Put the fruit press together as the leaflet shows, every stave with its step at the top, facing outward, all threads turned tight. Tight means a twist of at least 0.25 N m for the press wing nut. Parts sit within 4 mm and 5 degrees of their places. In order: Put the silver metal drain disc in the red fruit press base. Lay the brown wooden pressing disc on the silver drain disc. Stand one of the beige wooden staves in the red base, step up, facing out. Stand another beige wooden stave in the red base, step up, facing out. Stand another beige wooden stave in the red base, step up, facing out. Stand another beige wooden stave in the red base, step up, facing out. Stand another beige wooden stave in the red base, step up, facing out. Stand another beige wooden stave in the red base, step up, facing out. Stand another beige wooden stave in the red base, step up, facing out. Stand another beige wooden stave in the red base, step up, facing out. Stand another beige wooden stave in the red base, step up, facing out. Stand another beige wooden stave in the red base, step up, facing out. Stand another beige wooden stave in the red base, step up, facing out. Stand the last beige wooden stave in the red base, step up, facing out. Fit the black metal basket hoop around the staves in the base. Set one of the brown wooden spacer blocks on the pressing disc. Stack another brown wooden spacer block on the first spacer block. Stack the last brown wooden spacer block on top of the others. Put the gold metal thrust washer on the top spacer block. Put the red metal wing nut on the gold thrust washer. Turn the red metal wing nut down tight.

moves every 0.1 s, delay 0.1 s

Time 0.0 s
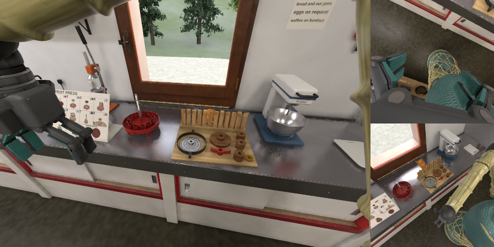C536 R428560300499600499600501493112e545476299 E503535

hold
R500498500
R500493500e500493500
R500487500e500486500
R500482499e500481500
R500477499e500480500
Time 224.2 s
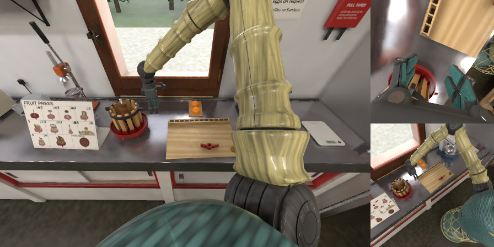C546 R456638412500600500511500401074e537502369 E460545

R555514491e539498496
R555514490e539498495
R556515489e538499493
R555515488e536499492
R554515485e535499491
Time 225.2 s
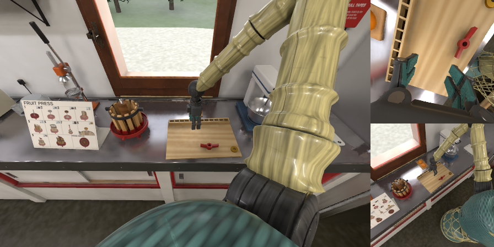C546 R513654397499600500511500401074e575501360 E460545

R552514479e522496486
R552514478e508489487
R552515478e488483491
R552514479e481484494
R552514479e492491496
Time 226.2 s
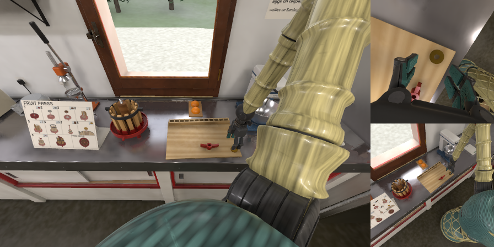C546 R570672373500600501511501401074e581496353 E460545

R508513497e480509518
R502512499e477509518
R500508500e482507513
R499504500500500500500e489504508
Re494501504
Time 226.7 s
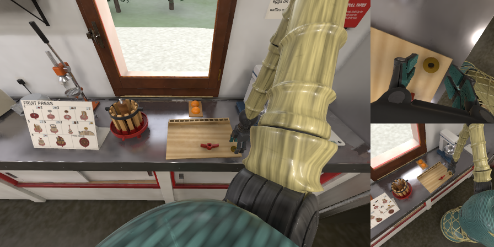C546 R572678372500600500511500401074e573500360 E460545

Re496500502
R500500500e498500500
Re500500500
Re501500500
Re500500500
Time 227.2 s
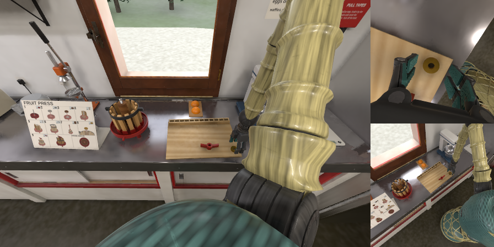C546 R572678372500600500511500401074e572500361 E460545

Re500500500
Re500500500
Re500500500
hold
hold
R499505500500500500489
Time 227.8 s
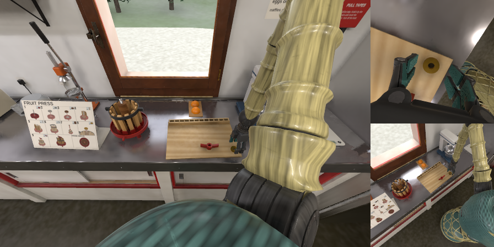C546 R572678372500600500511500401074e572500361 E460545

R498512501e471512519
R498514501e469515520
R499512501e468515519
R500507499e479510512
Re493504504
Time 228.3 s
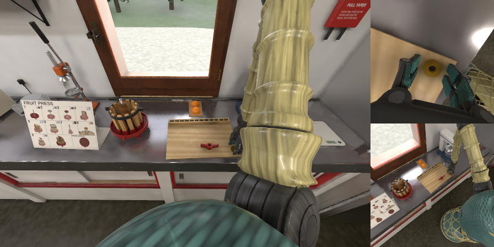C546 R572684372500600500511500401063e557507370 E460545

R500499499e499500500
Re500500500
R499500500500500500460e500500500
R499500500500500500460e500500500
R500499499500500500460e500500500
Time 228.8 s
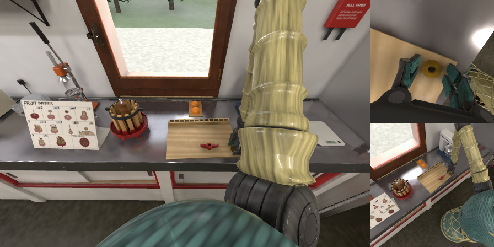C546 R572685372500600500511500401051e557507370 E460545

R500500499500500500460e499501501
R500500500500500500490e496501501
R499499501500500500490e498500500
R500499500500500500490e498500500
Re499500500
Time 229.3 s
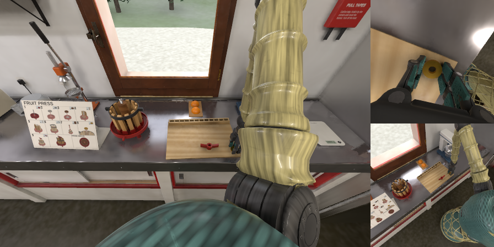C546 R572684372500600500511500401041e557507370 E460545

Re500500500
Re501500500
Re501500500
Re501500500
Re500500500
